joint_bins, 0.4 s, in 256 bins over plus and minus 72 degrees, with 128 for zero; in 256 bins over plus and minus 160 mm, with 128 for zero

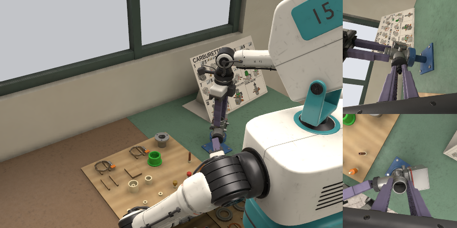R joints 103 6 -105 63 -73 84 -164, 544 -24 142, 0 0 -100, 62 -78 0, 34. L joints 28 37 -82 124 -52 -62 -163, 465 26 100, 93 -35 -8, -18 -29 -94, 12. Torso joints 388. Base. Camera -437 557 914, 78 -30 -55, -36 -93 1

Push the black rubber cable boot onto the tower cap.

128 128 128 128 128 128 128 0 130 126 129 125 130 129 127 0 128 128 128 128
